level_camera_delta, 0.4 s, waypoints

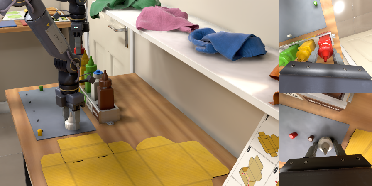R -235 659 1351, 0 100 0, 67 0 -74, 52. L -252 510 1755, 0 100 0, 0 0 100, 43. Base. Camera 678, 0 37 93, 100 0 0

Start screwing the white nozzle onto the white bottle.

R500500501500500500482 L500509500500550500490 B500500500
